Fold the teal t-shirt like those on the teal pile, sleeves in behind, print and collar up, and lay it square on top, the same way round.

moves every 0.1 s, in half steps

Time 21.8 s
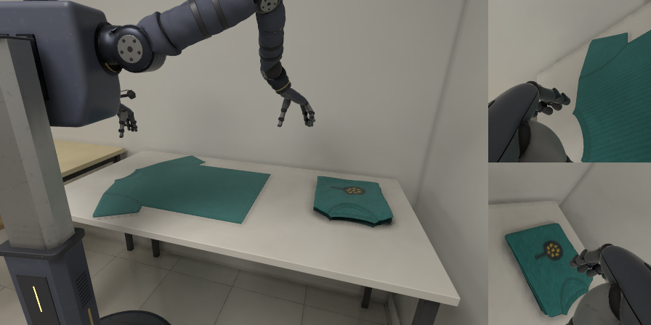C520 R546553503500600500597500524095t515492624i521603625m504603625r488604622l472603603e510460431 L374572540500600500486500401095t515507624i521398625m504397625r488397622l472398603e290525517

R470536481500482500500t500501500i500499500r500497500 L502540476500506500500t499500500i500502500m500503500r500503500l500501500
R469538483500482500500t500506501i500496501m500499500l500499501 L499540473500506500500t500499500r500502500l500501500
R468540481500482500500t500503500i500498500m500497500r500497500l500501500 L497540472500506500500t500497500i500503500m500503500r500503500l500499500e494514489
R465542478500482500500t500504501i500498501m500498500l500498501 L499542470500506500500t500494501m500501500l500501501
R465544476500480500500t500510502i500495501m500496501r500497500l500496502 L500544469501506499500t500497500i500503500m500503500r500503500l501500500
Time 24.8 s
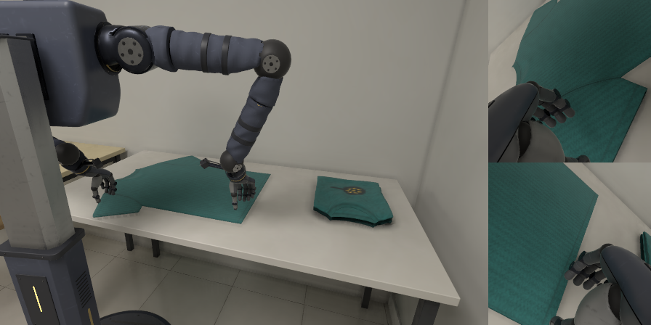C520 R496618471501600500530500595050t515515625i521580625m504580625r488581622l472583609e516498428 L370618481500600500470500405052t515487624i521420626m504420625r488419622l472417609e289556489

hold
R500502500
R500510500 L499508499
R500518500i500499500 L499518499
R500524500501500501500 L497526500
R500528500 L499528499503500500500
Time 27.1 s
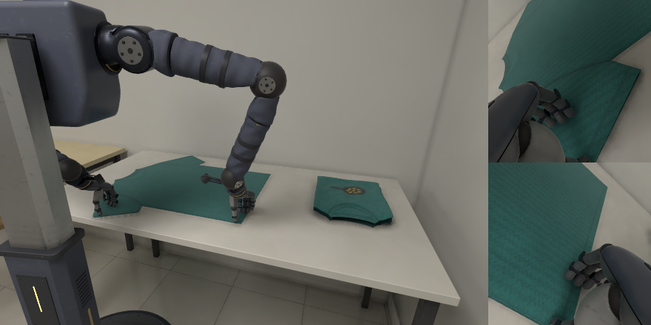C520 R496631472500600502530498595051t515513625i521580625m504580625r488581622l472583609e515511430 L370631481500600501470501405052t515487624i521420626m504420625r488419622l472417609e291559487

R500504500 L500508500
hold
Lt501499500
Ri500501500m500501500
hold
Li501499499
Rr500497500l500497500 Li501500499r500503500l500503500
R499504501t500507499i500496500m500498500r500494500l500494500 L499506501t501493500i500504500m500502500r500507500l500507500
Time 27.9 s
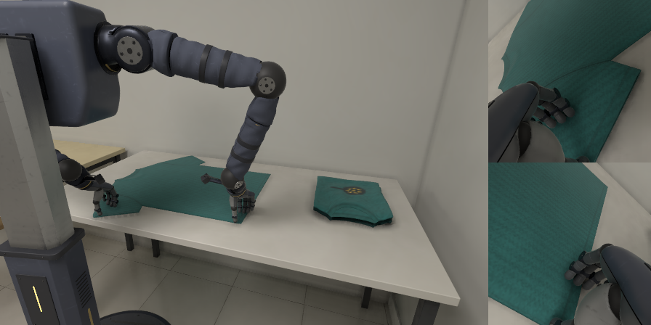C520 R496631471500600502530498595052t515514624i521580625m504580625r488580622l472581609e515511430 L370632481500600501470501405052t514487624i521420625m504420625r488421622l472419609e291559487

R500504503t501515498i500492499m500496499 L500504503t502484499i499508500m500504500
R500504506t502526495i500486498m500493499r500496500 L500504506t502473495i499514499m500507499
R501504504t503531491i500482496m500490498r500496500l500497500 L500506506t503466490i500519496m500511498r500504500l500504500
R501504504t502521494i500486498m500491499r500494500l500494500 Lt502478493i500515497m500510498r500506500l500506500
R501502504t500505499i500493499m500494500r500493500l500492500 L500502503t500496500i500507499m500507500r500508500l500508500
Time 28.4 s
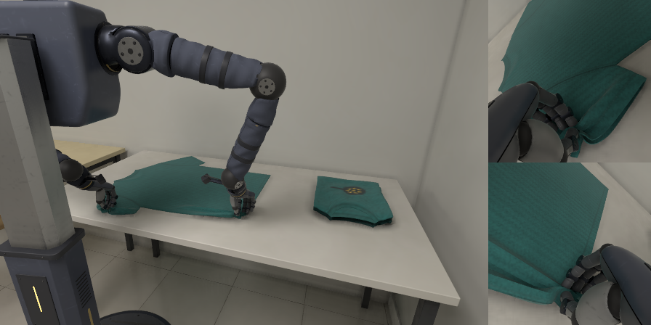C520 R496632473500600502530498595005t517545618i521562623m504568623r488571622l472573609e514511430 L370632482500600501470501405003t517454617i521439623m504433623r488430622l472428609e291559487

R501502504t499495503i500498501m500497501r500492500l500492500 L500502503t499507504i500501501r500508500l500508500
R501504504t499494503i500499501m500498501l500494500 L501504504t499508504m500502501r500506500l500506500
R501504504t499492503i500502501m500500501r500498500l500498500 L501506504t499509503i500498501m500500501r500502500l500502500
R501506504t499489504i500505502m500501502r500501500l500502500 L500506506t499510503i500495502m500498501r500498500l500498500
R503506506t499488503i500507502m500502502r500503500l500504500 L500506506t499512503i500493502m500497502r500496500l501496500
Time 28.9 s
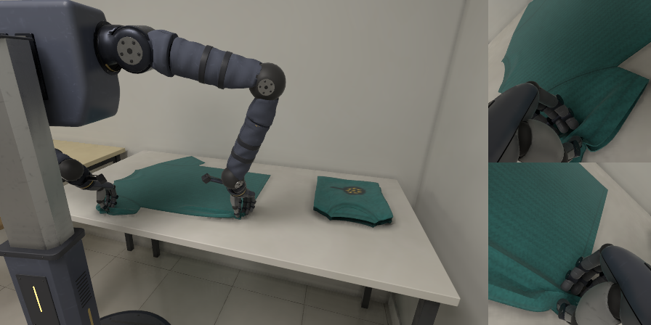C520 R496632474500600502530498595013t516535622i521561624m504565624r488566622l472568609e514512430 L371632483501600501470502405012t516464622i521439624m504435624r488435622l472433609e291558487

Rt499492503i500504502m500500502r500501500l500501500 L500506506t499508503r500499500l501499500
R503508503t499499501i500501501m500502501r500495500l500495500 L500508506t499508503i501496502m500500502
R503508503t500506499i500498499m500501500 L500508506t500504502i501500501m500502501r500503500l500503500
R503508506t501513496i500494498m500498499l501495500 L500508506t500496499i500502500m500501500r500505500l500505500
R503506506t501518494i500491497m500496499 L500508506t501485496i499507498m500503499r500505500l500505500
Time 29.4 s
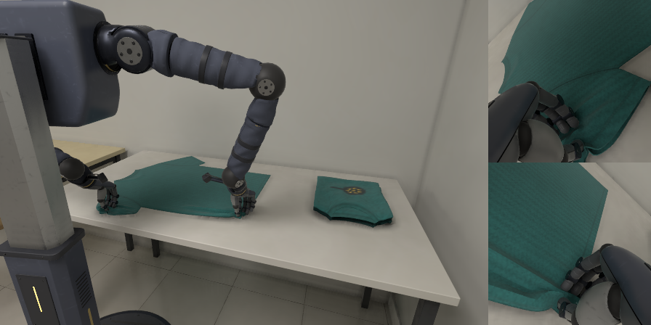C520 R496632475500600502530498595006t516540621i521560623m504563623r488561622l472563609e514512430 L371632484500600501470501405014t515466623i521438625m504437625r488438622l473436609e291558488

R503504506t502523490i500488496m500495499 L500506508t502477491i499511496m500505497
R501504504t503523489i500487496m500495499r500499500 Lt503477490i500512496m500506498r500502500l500502500
R501504504t503524487i499486495m500494498r500498500l500499500 L500504506t503480490i500512496m500506499r500502500l500502500
R503504506t503525486i499485494m500494498r500497500l500498500 L500504506t503478489i499513495m500505499
Rt503526486i499484494m500493498 L501506507t503476487i499515494m500506498r500502500l500502500
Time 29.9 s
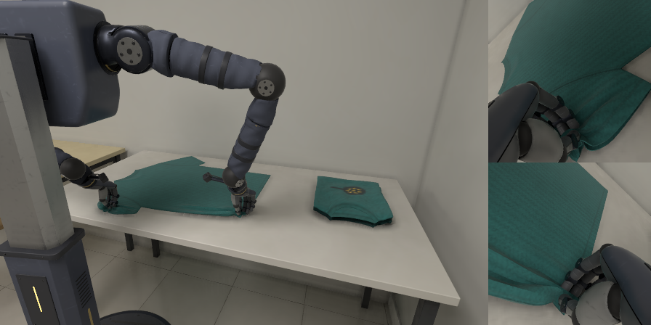C520 R497632476500600502530498595002t517543621i521559624m504561623r488559622l473561609e514512430 L371632485501600501470501405000t516455621i520441624m504442623r488442622l473440609e291558488

R504506507l500498500 L501506507t503475487i499516494m500507498r500502500l500502500
Ri499483494m501493498r500499500 L501506507l500502500
R503506506t503527486m501493498r500498500 L501506507t504475486i499517493r500502500l500502500
Rl500499500 Lt504474486i500518493m501507497l500502500
Rt503528485i500483493m500493497 Lr500502500
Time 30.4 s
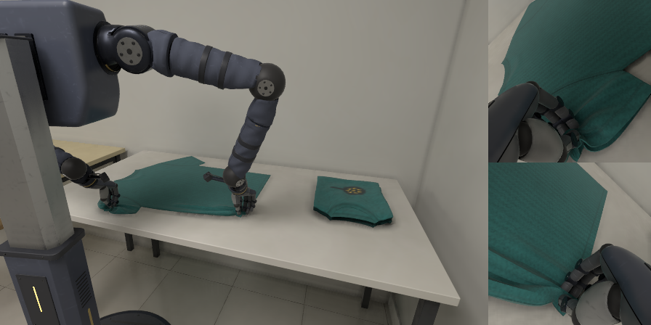C520 R497632477500600502530498595002t516542622i520558624m504559624r488556622l473559609e514512431 L371632486501600502470502405000t516455621i521441624m504443624r488445622l472443609e292558488

Ri500482493m500492497r500499500l500498500 Li500519493
Ri499482493 Lm500507497l500501500
Rt503529485
Lt502473485r500501500
Rt503530484i498482493r500499500 Li497519492m500505498l500501500
Rm501491497l500499500
Ri498481492 Li499520492
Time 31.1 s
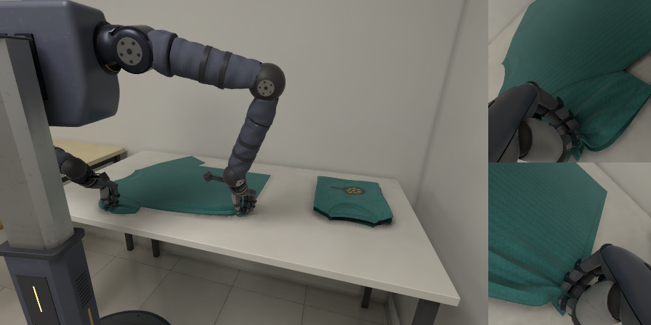C520 R497632477500600502530498595002t517542622i521558625m504559624r488555622l473557609e514512431 L372632486501600502470502405000t516455621i520441625m504446623r488446622l472444609e292558488

Rr500499500
R501508501 Lm501506498
Ri501480492 Lt503473485r500501500l500501500
hold
Lt502473484
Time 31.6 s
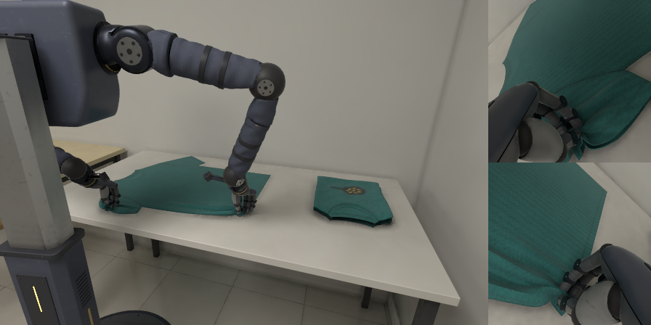C520 R497632477500600502530498595001t518542623i524558625m505559625r488554622l472556609e514512431 L371632486501600502470502405000t518454622i525442625m504447623r488447622l472446609e291558488

Rt502531483m500491496r500499500l500499500 Li495520492m500506497r500501500
Lt502473484
R497506500 L500504500l500501500
R499502501494498500500 L500492500497500503500t503473484
R501496501492498500500 L500476503r500501500
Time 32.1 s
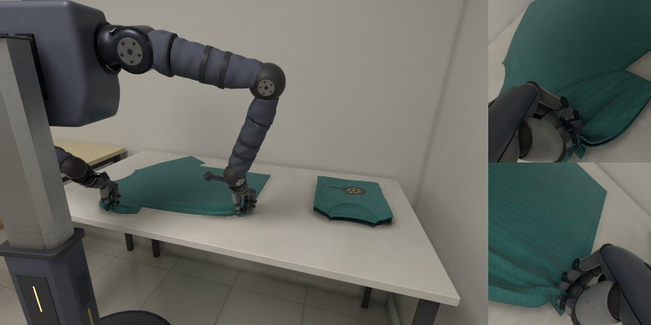C520 R497631477500600501530499595001t518542623i525557625m505559625r488554622l472555609e514511431 L371631486500600501470501405000t517453621i526445625m504447623r488448622l472446609e291558489

R501490501491500503500 L503466509496500501500
R500486503491500503500 L504464510494500503500
R500486506493500501500m500490496 L504466513494500503500
R501486507493500501500 L506466514496500501500t503474485e501486521
R504486507494500503500t502532483 L505468517496500501500e503484523
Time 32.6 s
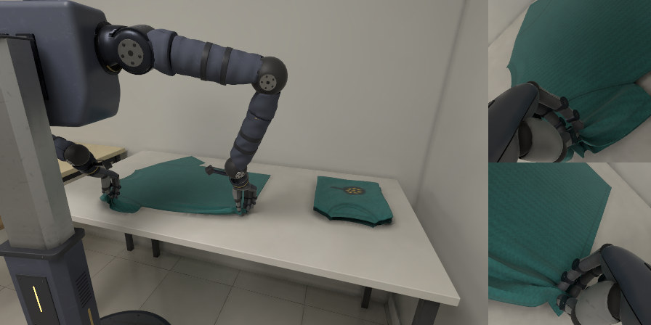C520 R498628478499600494530507595001t518542623i525557625m505559625r488553622l472555609e515507431 L372622489498600497470496405000t517452621i526445625m504447623r488449622l472447609e290555492

R503486509494500503500 L507468521496500501500
R503488509493500501500r500499500 L507470524494500503500
R503488509493500501500t502532482i495480491l500499500 L508470526494500503500
R503488511494500503500 L510472527496500501500
R503490511494498503500t502533482i493481492m500489495 L510474530496500501500
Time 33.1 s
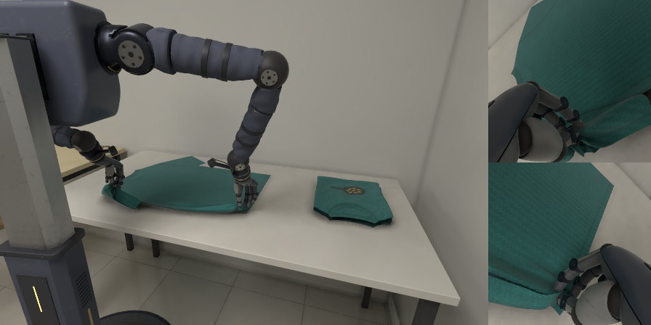C520 R498625480497599488530512595000t518543623i529555625m505559625r488553622l472555609e516504431 L374614494497600493470492405000t517451621i526444625m504446623r488449622l472447609e291551497

R504490513493500501500t504527484i490485493r500499500l500499500 L510476533496500501500
R504490513493500501500 L512476535494500500500e507480527
R504490513493500501500t505525485i492482492 L511478537494500500500
R504492513493500501500 L511480540496500501500
R506492514494500503500i497479491 L512480541496500501500
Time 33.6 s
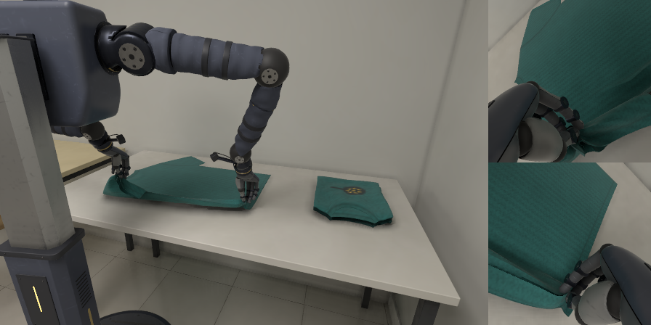C520 R499622483495598481530519594000t508549620i519557625m503561626r488552622l472554609e516503432 L377608505496599488470487405000t517451621i526444625m504446623r488449622l472447609e293547503

R506492514494500503500 L514482540496500501500
R506494514493500501500 L512486541496500501500
R504496516493500501500i495483492m501486494 L512488544496500501500e514480523
R505496517493500501500 L514490545496500501500
R505496517494500503500 L515492547496500501500
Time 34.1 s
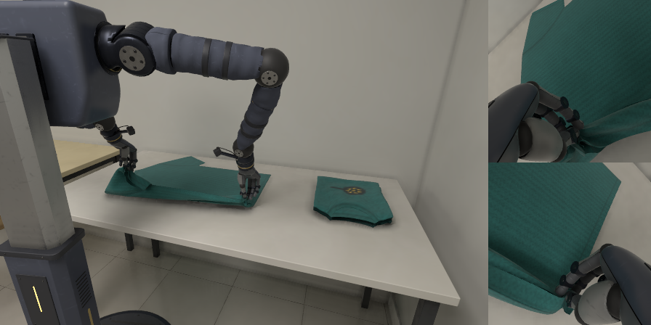C520 R501621487493597475529525592000t510551620i525551624m504562626r488552622l472554609e516503433 L381604516494598483470482406000t517451621i526445625m504446623r488449622l472447609e296542509

R504496516494500503500 L515494544496500501500
R504498516493500501500 L514494545496500501500
R505498517493500501500 L514498545496500501500
R505498517491500503500 L514500545496498501500
R505500517494500503500 L514504545496498501500
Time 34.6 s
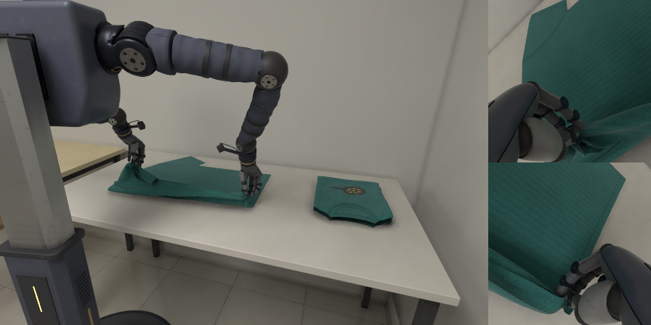C520 R502620491491595469529532590000t510551620i525551624m504562626r488552622l472554609e516505435 L385603528493597479471478407000t517451621i526445625m504446623r488449622l472447609e300539513

R504502516494500503500 L514506545496500501500e521486516
R506502514493500501500 L514506545496500501500
R504502516493500501500 L512508544496500501500
R506504514493500501500 L512512541496500501500
R504504516494498503500 L512512541496500501500
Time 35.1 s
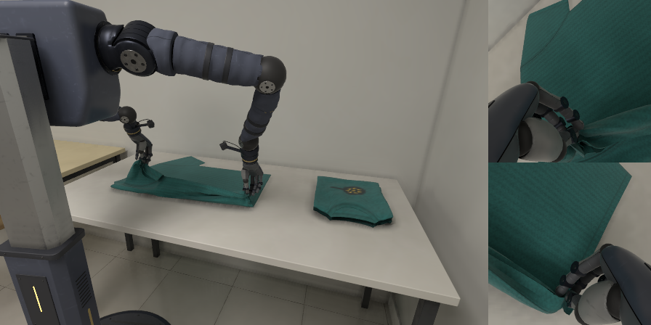C520 R503621495489592463528538588000t510551620i525551624m504561626r488552622l472554609e515508438 L388605540491596474472473408000t517451621i526445625m504446623r488449622l472447609e306537516

R506504514494500503500 L514514540496500501500
R506504514493500501500 L511516540496500501500
R504506513493500501500 L511520537496500501500
R503506511494500503500 L508518531
R501504507 L505510517
